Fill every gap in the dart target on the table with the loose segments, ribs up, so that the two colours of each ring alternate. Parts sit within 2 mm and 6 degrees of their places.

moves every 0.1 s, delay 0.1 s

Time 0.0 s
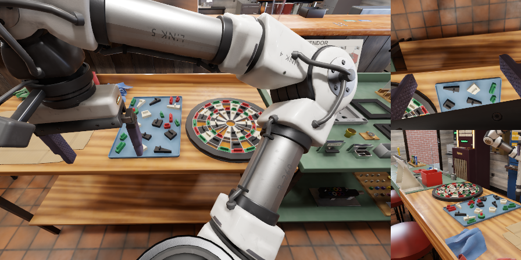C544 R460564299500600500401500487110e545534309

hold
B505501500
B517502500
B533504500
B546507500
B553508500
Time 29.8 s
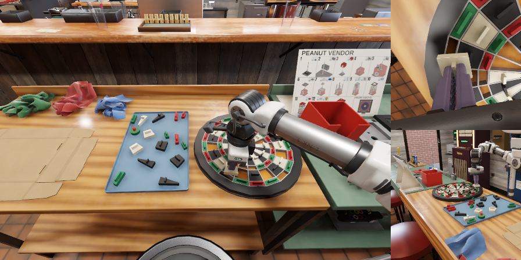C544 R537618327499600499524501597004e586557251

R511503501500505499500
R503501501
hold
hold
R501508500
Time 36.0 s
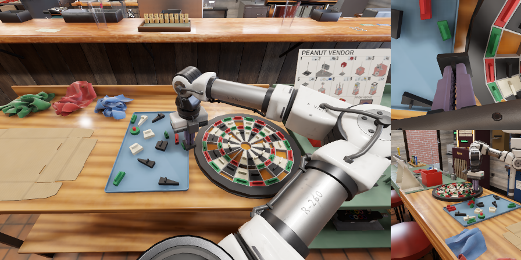C544 R502614354500600500598500521004e569550295

R539500530500539500500
R539500530501539499500
R539500529501539499500
R539500529500539500500e502508502
R539500530500539500500e502516507
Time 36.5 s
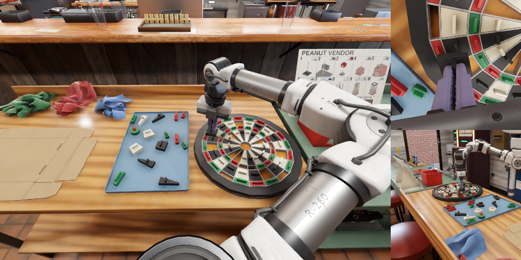C544 R523614370500600500587500450004e570550293

R539502530500539499500e499511508
R539504529500539499500
R538505529500540499500
R538507529500539500500
R535509528501537500500
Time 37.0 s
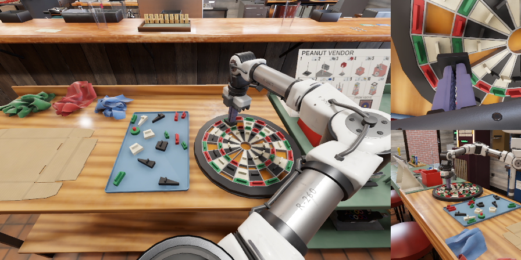C544 R542616384500600499537499407004e569553297

R526508520501528499500
R515505512500517499500
R506503505500508499500
hold
hold
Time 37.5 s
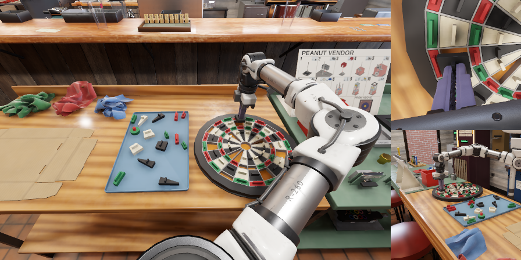C544 R553619391501600500500500400004e566556302

hold
R499507500500500501500
R499515500
R500518500
R500515501
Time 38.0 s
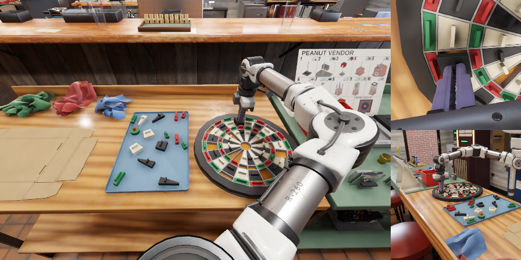C544 R552624391501600500500500400004e566558303

R500511500
R500508500500500500514
R500504500
hold
hold
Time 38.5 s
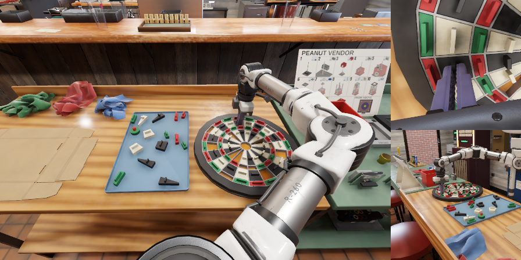C544 R552627391501600500500500400012e567560303

hold
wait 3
R500491500
R498481500
R487478501500501500500
R472481502500502500500
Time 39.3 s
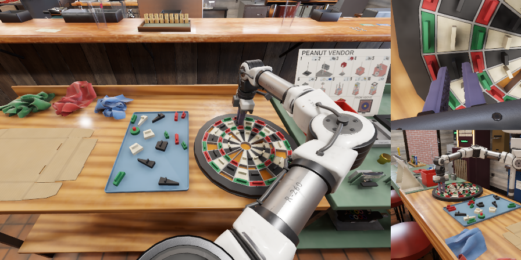C544 R551622391501600500500500400018e566557303

R454487504500504500500
R440493505500505500500
R434497505500505500500
R434499505500504500500
R434500505500504500500
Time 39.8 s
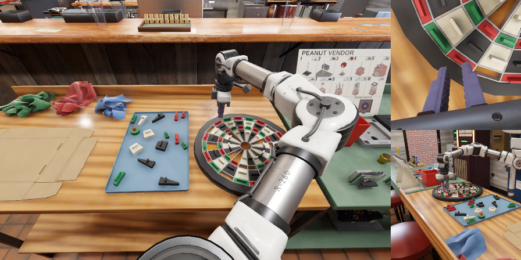C544 R527617394501600500493500400018e558553309

R434500506500505500500
R434500506500505500500
R434500505500505500500e464504523
R434500505500505500500
R434501505500504501500
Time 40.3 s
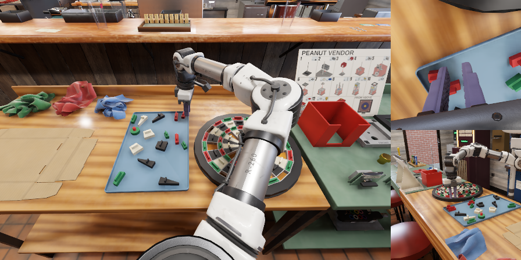C544 R487617397501600500484500401018e536553325

R434503505500504501500
R434505505500505500500
R435507506501505500500
R440507505501504500500
R456506503500503500500
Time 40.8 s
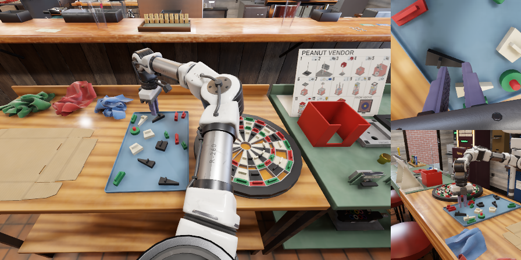C544 R452619401501600500475501403018e509557334

R474505502500502500500
R490502502
R497501501
R500500500
hold
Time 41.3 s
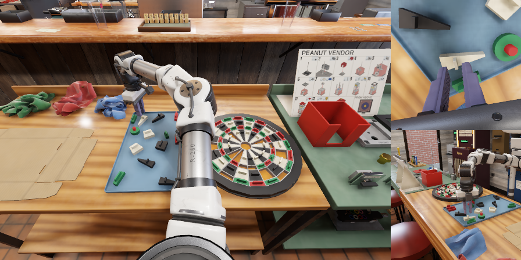C544 R442621402501600500473501404018e502559335

R501501500
R501508500
R501515500
R501515500
R500510501500501500482
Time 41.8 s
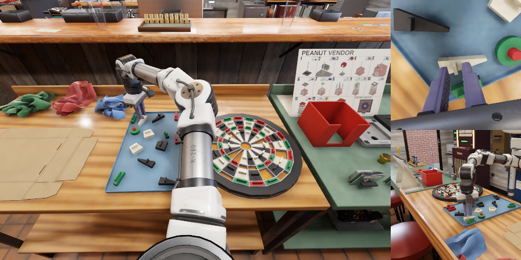C544 R442626401501600500473501404018e503561335

R500505500
R500503500
hold
hold
hold
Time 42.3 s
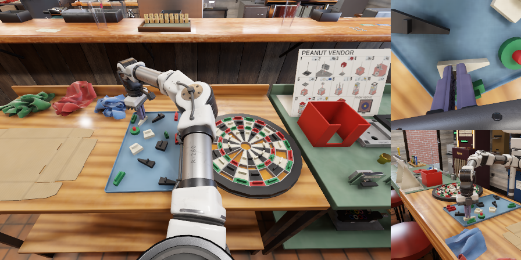C544 R442627402501600500472501404004e503562335

hold
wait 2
R500488500
R502476499500498500500
R512471493501489500500
R524474486500479501500
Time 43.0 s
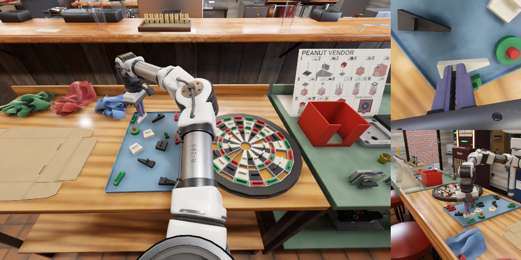C544 R443621401501600501475501403004e503559335

R540481479500469501500
R552489473500462500500
R558495469500459500500
R558499468499458500500
R558500469499458500500
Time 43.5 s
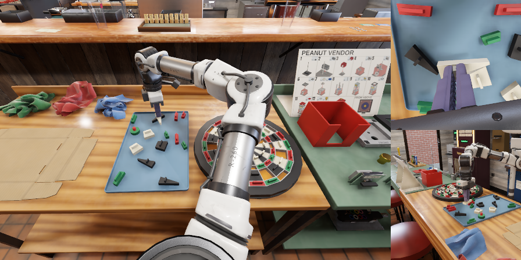C544 R471614386500600501545501411004e536551324

R559500469499458500500
R559500468500458500500
R559500468500457500500
R559501469500457499500e546512459
R559502469499458499500
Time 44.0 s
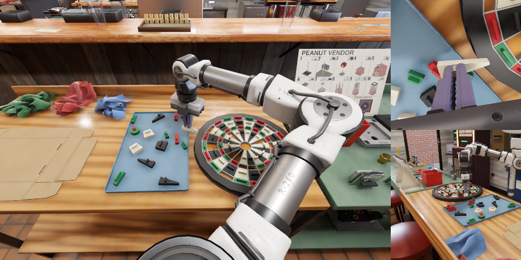C544 R502614369500600501595500469004e564554303

R558504469499458499500
R558506469500458500500
R557507470500458500500
R553508472500460499500
R539507479500470499500
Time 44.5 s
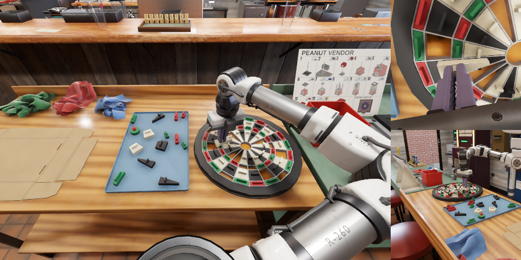C544 R530616353500600500593500537004e580561282

R523506487499481499500
R510503495499490499500
R502501499500497500500
R500500500
hold
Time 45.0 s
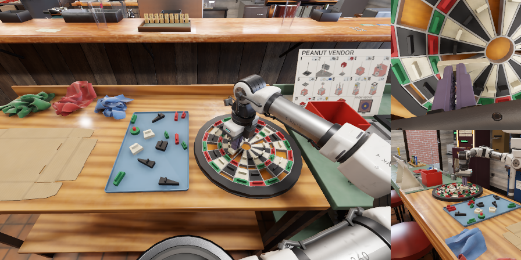C544 R538618348501600500581500559004e584564272

R500502500
R500508500
R501515500
R501517500
R500515501
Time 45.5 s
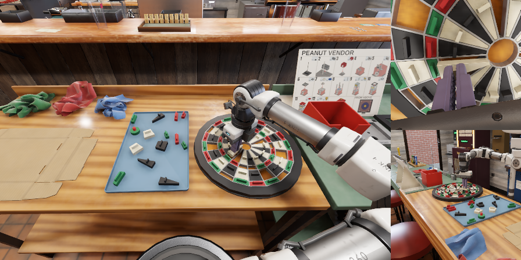C544 R539624348501600500581500559004e585567271

R500511500
R500507500500500500514
R500504500
hold
hold
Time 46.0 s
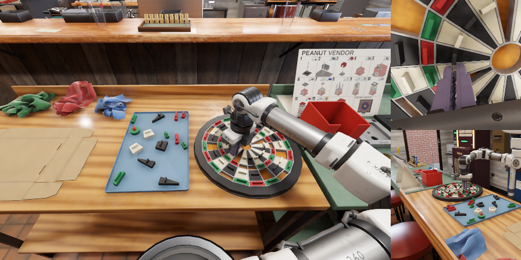C544 R538627348501600500581500559004e585568272

hold
hold
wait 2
R500491500
R498481501500501500500
R488478503500502500500
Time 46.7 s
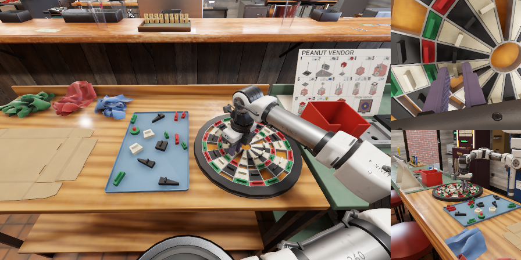C544 R538623348501600500581500559018e585566272

R475481506500504500500
R460487510500505500500
R448493513500507500500
R442500514500507500500
R440505514500507500500
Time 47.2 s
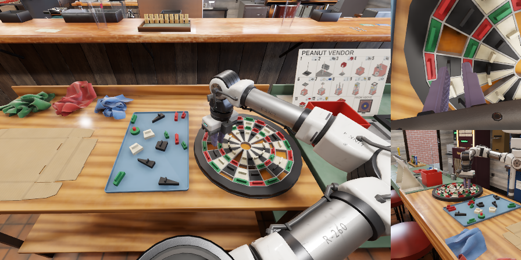C544 R519617353501600500586499551018e579561283

R442507514500508501500e471501545
R446507513500508501500e471504541
R461507510500505500500e477501529
R477505506501503500500e485500517
R490502503
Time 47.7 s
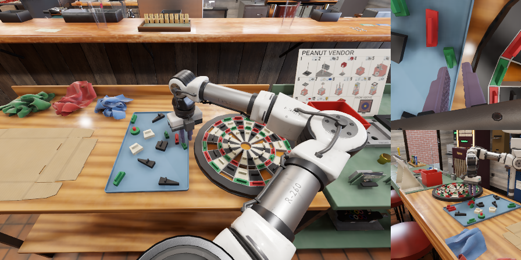C544 R492621360501600500592499540018e564561307

hold
hold
hold
R501509500
R501516500499500500500
R501515500
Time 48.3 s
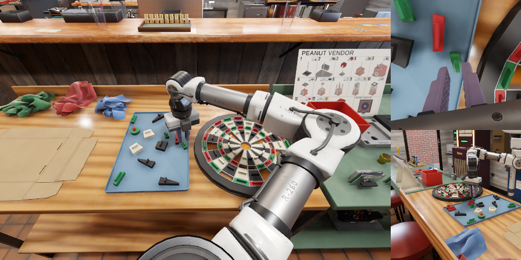C544 R492624361501600500592499540018e564563307

R500510500500500500482
R500506500
hold
hold
hold
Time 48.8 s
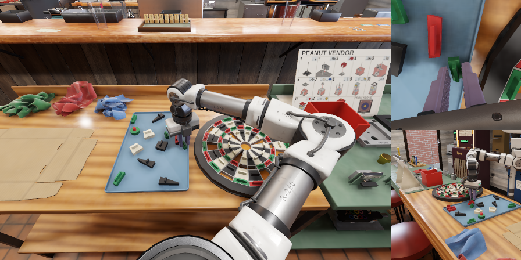C544 R492628361501600500592500540011e564564308

hold
hold
hold
R500488500
R502475499500499500500
R511471495500494500500
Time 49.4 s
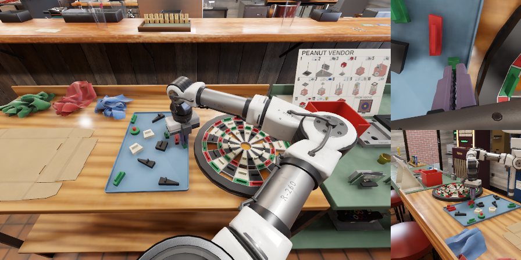C544 R492624361501600500592500540004e564563307

R522475489500489500500
R536482482500483500500
R546489477500479500500
R551496475500477500500
R552500475499477500500
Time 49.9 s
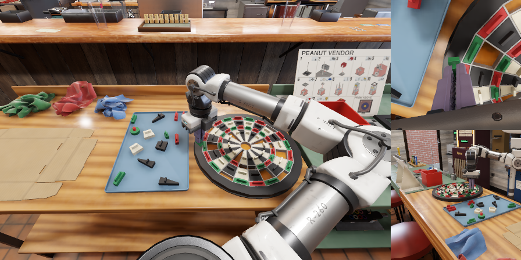C544 R512614351500600501574499567004e577561288

R552503475499477500500
R552505476500477500500
R551508476500477499500
R547509477500478499500
R534507483500483499500
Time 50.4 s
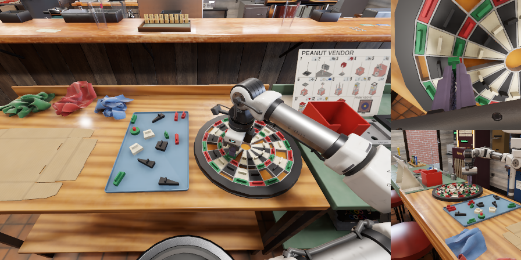C544 R536617338500600500544500590004e586567267

R520505490499489500500
R509503496
hold
R500500500500500499500
hold
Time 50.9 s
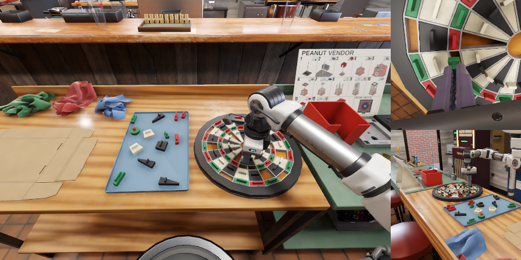C544 R544619334500600499531501595004e588571257

R500501501
R500508500
R500515500
R500517500501500500500
R500515500
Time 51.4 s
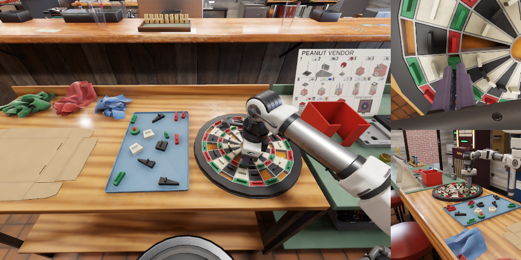C544 R544623334501600500531500595004e588572257

R500511500
R500507501500500500514
R500504500
hold
hold
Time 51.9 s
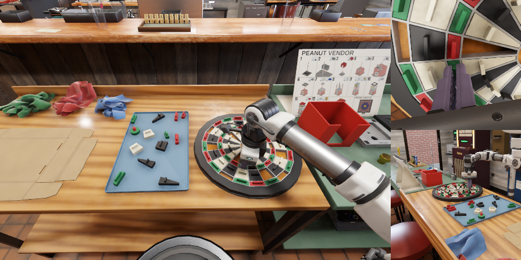C544 R544627334501600500531500595011e589575256

hold
hold
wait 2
R500491500500500500510
R498482501
R487479506
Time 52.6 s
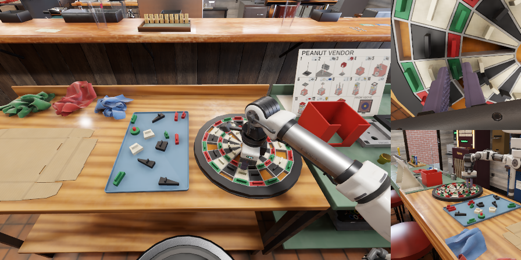C544 R544625334501600500531500595018e588574256

R473481512e495490527
R456487519e490491544
R442493525e484491557
R436497528
R435499528
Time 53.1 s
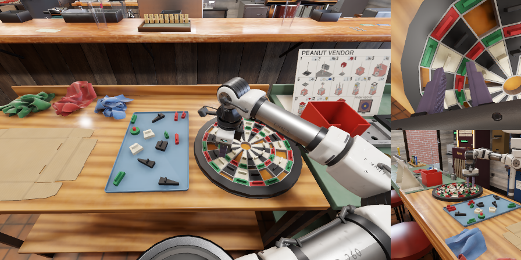C544 R520617346501600500531500595028e581567281

R435500528
R435500528
R436500528500500501500
R436500528
R436500528
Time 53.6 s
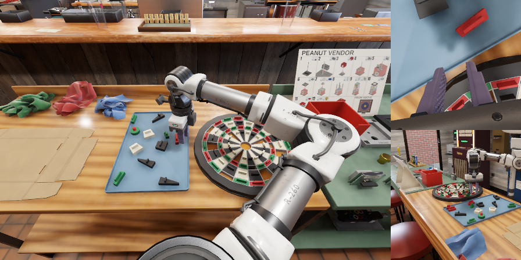C544 R485617361501600500531500595028e559564312

R435501529
R435503529e441504538
R436505529
R438507528
R442508526
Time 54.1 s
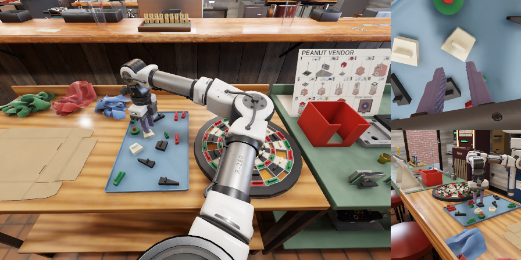C544 R453618375501600500531500595028e534564328

R457508519
R475506512
R491503507
hold
hold
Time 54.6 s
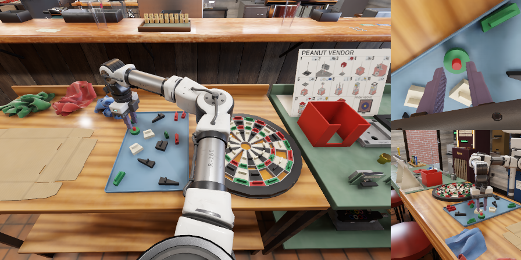C544 R437621382501600500531499595028e513566335

hold
R501508500
R501516500
R501516500500501500500
R500510500500501500472
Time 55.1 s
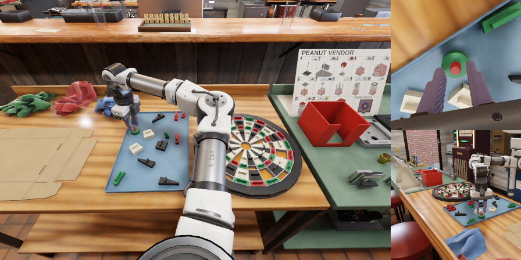C544 R438626382501600501531499595028e514569335

R500505500
R500503500
hold
hold
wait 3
R500488500
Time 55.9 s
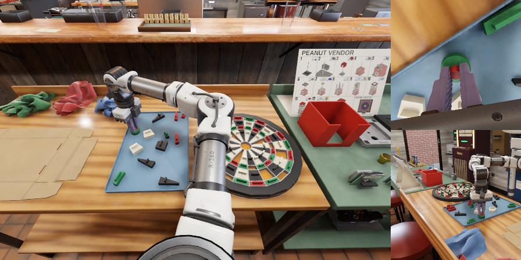C544 R438627382501600501532499595012e514569335

R502475499
R514470497
R529474494
R548482491
R562489488
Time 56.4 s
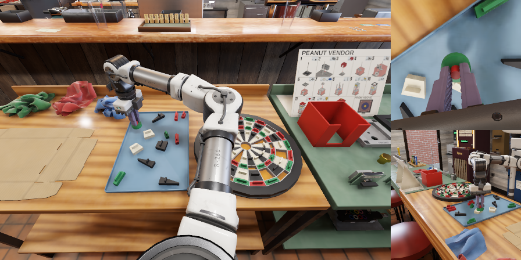C544 R446616381500600501532499595012e525563331

R569495487
R569499486
R569501486e554504468
R570501486e551506465
R570500487
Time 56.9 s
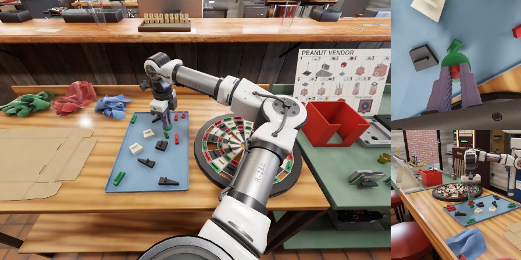C544 R479614374500600501532499595012e550562319

R569500487
R569501486
R569501486
R569503487
R568505487
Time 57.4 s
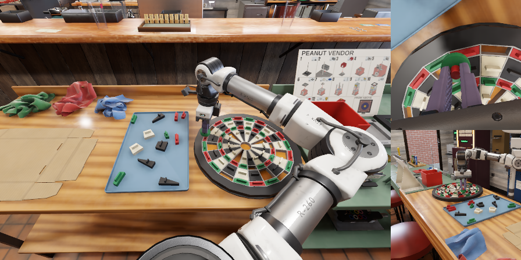C544 R516614366500600500532500595012e573565296

R567508487
R563509488
R546507491
R527505495
R511503498
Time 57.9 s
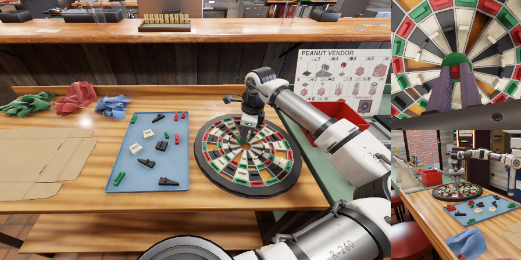C544 R550618359500600500532500595012e584569275

R503501500
hold
hold
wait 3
R499500500
hold
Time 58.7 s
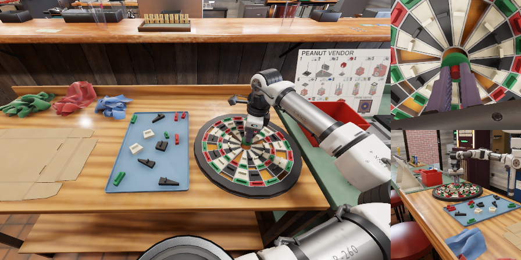C544 R552619359500600500532500595012e584569275

hold
hold
R500508500
R501515499
R501517499
R500515500
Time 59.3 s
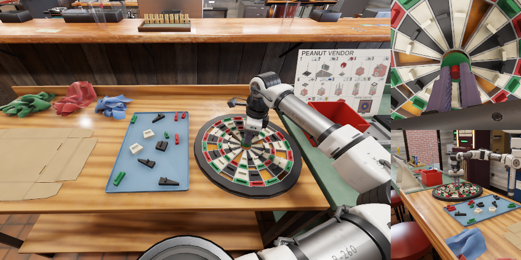C544 R552623358500600500532500595012e584572275

R500511500
R500508500500500500516
R500505500
hold
hold
